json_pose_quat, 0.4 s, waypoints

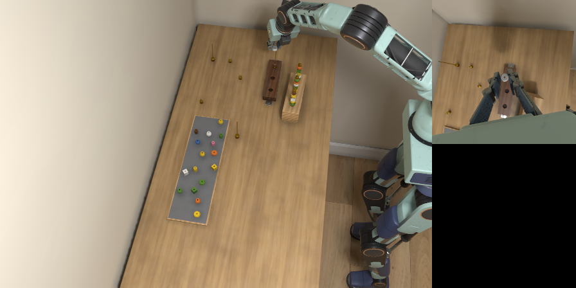R 552 -348 144, 17 -39 -90, -93 -37 -1, 21. Base. Camera 483 1000 1468, 13 -55 -83, -98 -18 -3
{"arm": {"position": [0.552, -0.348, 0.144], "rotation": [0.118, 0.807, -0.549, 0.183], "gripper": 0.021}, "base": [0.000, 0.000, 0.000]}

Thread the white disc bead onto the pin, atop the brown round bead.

{"arm": {"position": [0.548, -0.354, 0.143], "rotation": [0.122, 0.796, -0.565, 0.181], "gripper": 0.019}}
